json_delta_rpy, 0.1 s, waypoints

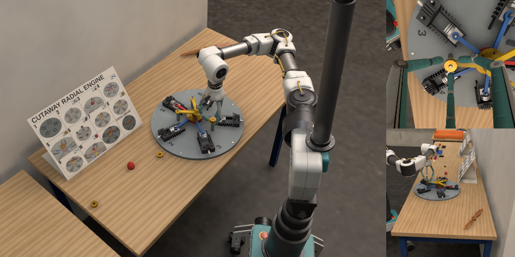R 390 -321 87, 0 0 -100, 57 -82 0, 37, tips 0 -25 199, 22 13 199, -21 12 199. Base. Camera 273 819 1346, 12 -64 -76, -99 -17 -1

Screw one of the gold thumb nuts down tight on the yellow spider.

{"arm": {"position": {"x": -0.3, "y": 0.0, "z": -0.2}, "rotation": {"roll": 0.0, "pitch": 0.1, "yaw": 50.5}, "grip": 0.19, "thumb": {"thumb_x": 0.0, "thumb_y": 0.7, "thumb_z": -0.1}, "index": {"index_x": -2.5, "index_y": -1.5, "index_z": 0.0}, "middle": {"middle_x": 2.0, "middle_y": -1.5, "middle_z": 0.0}}}
